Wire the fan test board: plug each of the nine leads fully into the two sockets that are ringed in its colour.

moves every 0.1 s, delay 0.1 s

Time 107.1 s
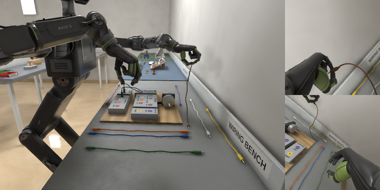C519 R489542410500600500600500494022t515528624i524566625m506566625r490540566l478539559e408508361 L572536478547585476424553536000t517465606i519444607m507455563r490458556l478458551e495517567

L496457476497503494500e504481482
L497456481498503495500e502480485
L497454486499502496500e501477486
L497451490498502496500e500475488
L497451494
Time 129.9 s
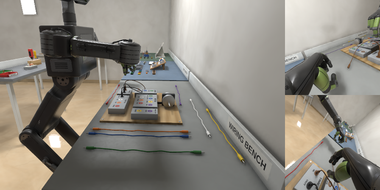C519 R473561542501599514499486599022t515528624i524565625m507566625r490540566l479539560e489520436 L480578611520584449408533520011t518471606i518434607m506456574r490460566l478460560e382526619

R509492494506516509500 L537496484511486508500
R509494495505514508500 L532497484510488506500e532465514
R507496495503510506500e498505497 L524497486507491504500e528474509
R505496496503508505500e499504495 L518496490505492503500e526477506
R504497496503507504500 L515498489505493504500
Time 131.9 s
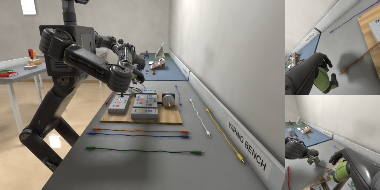C519 R491553534481580557586485549022t515528624i524565625m507566625r490540566l479539560e480542420 L493595586493599514411500455011t518471606i518434607m506456574r490460566l478460560e436517627

R508496493505514508500 L499501499
R505496495504511506500
R503496497503508504500
R501498498
L499499499
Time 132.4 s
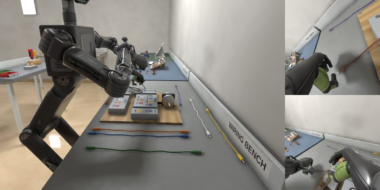C519 R497551531486572568597496524022t515528624i524565625m507566625r490540566l479539560e477548421 L493597586491598515411499454011t518471606i518434607m506456574r490460566l478460560e437518626

R499499499500500500500
hold
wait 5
L500501499e498505501
L500504497
L500507495500500499500
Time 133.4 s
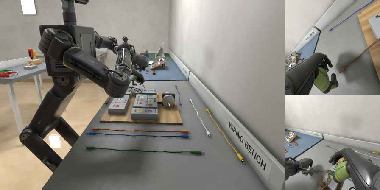C519 R497551531486572569597496524022t515528624i524565625m507566625r490540566l479539560e477548421 L493598586491598515411499454011t518471606i518434607m506456574r490460566l478460560e437518626

L501509494
R498499499 L500513495
L500512496
L500510497
L500508498
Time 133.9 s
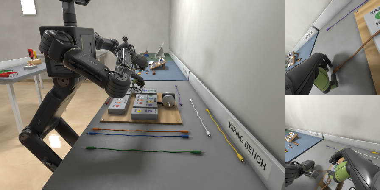C519 R497551531486572569597496524022t515528624i524565625m507566625r490540566l479539560e478548421 L493604584492598515411500454011t518471606i518434607m506456574r490460566l478460560e441522625

L499505499
L499502499
L498502499
Li499500502
Lt500501501
hold
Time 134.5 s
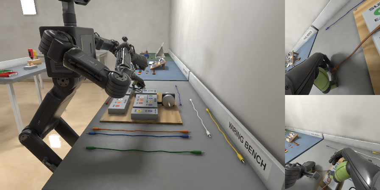C519 R496551531486572569597496524022t515528624i524565625m507566625r490540566l479539560e478548421 L494606584493599515411501454011t517471606i518435607m506456574r490460566l478460560e442524624

Lt500496501i500504502
Li500504501
Li500504501
Lt500497500i500504501
Li500504501
Lt500498500i500504501
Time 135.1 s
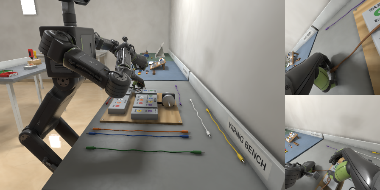C519 R496551531486572569597496524022t515528624i524565625m507566625r490540566l479539560e478548421 L494606584493599515411501454005t517468606i518439607m506456574r490460566l478460560e442524624

Lt500498500i500504501
Lt500500499i500501500
Lt501496498i501504498m500500498r500500498l501500498
Lt501493496i501507496m500500497r500500497
Lt501492496i501508497m500500497l501500497
